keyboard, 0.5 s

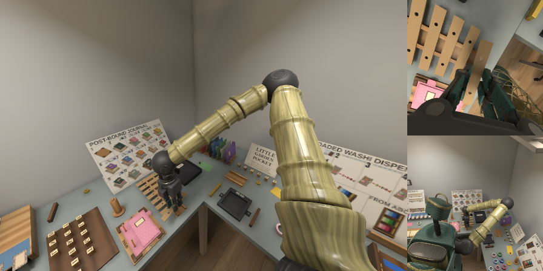R -128 557 369, 6 100 -2, 85 -6 -53, 23. Base. Head -29 30. Camera 634, 0 50 87, 100 0 0

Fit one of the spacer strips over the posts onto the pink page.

> a89 r52 s61 k7 q43 l3 x6 B 0 0 -0.1
